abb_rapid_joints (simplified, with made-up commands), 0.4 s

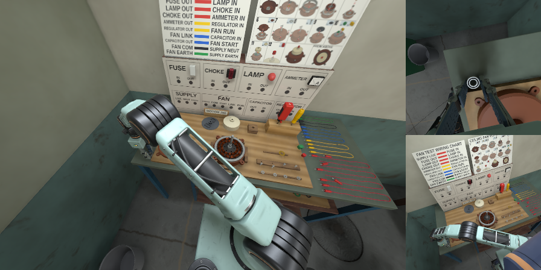R joints -62 62 -4 67 4 51 142, 344 543 28, 0 -1 -100, 100 9 0, 33. Torso joints 452. Base. Camera -5 150 722, 61 12 -78, 19 -98 0
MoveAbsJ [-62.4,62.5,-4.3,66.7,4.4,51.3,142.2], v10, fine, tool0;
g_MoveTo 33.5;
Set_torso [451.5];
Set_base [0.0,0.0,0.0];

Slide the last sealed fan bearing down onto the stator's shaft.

MoveAbsJ [-61.0,55.3,-4.0,72.4,3.7,52.5,138.2], v150, fine, tool0;
g_MoveTo 28.7;
Set_base [-0.1,0.2,0.0];
